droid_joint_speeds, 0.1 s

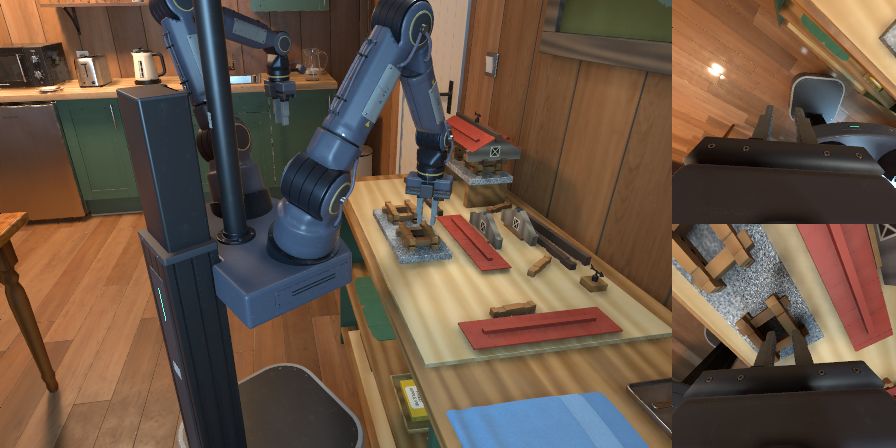R joints -19 34 -19 113 -16 36 -16, 420 -189 98, 0 1 -100, 52 -85 0, 23. L joints 20 -7 9 114 -20 71 -5, 316 327 283, 0 0 -100, 0 -100 0, 29. Torso joints 539. Base. Camera -418 -873 610, 55 71 -44, 78 -62 -1

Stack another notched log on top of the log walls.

[0.35, -0.21, -0.31, 0.11, 0.03, -0.10, 0.09, 0.79, 0.00, 0.00, 0.00, 0.00, 0.00, 0.00, 0.00, 0.74, 0.000, 0.000, 0.000, 0.00]
